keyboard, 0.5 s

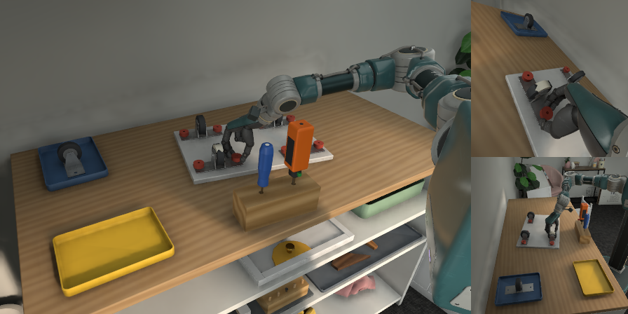R 19 517 825, -5 100 -8, -83 0 56, 25, tips 18 28 124, 24 68 125, 6 68 125, -9 40 62, -21 39 56. Base. Camera 557, 1 54 84, 100 -3 0

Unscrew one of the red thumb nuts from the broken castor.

> a2 s1 e57 z4 thumb 0 -2 0 index 0 1 0 middle 0 1 0
